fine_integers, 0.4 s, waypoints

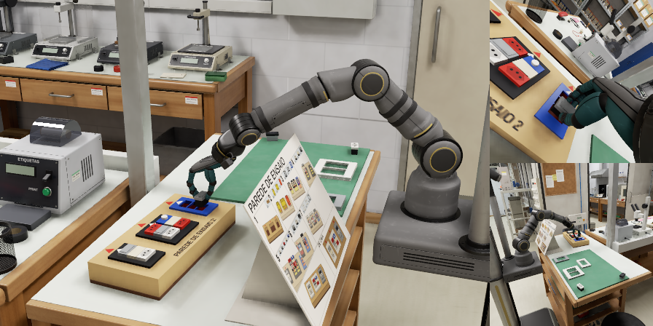R 611 197 97, 3 3 -100, 100 -7 3, 19, tips 13 23 104, 18 55 105, 3 55 105. Base. Camera 19 1576 793, 30 -88 -38, -95 -32 0
61141,19734,9733,-23000,-21367,-703,1908,1288,2340,10411,1778,5471,10501,343,5545,10507,0,0,0

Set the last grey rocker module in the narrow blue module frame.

61167,19626,9044,-23360,-21113,-246,402,1328,3336,10126,1699,4875,10392,360,5222,10407,1,13,-1
